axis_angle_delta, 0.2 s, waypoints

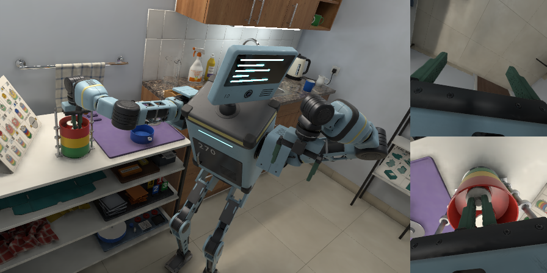R 385 -597 167, 0 0 -100, 96 -29 0, 12. L 305 341 425, 0 0 -100, 0 100 0, 110. Base. Camera 1134 427 921, -78 -38 -50, -53 82 20

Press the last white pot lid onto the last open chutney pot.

right position: 0.0 0.0 -0.5; gripper: 0.0
left position: 0.0 0.0 0.0
base: 0.0 0.0 0.0
